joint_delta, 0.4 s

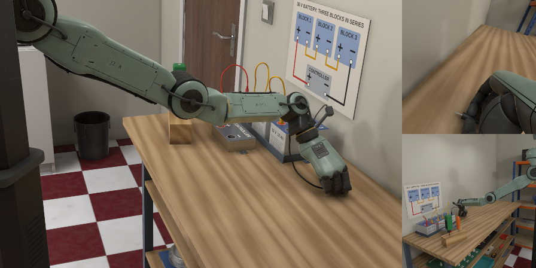R joints 45 52 31 -40 -72 116, 530 -634 847, 26 -29 -92, -81 -59 -4, 0, tips 22 44 127, 25 67 130, 8 53 80, -13 48 72. Torso joints 636. Base. Camera -733 -627 1530, 87 27 -40, 32 -95 4

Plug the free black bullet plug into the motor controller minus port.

R501467638529426398500t503514492i503485491m500501495r500502496 B500500500
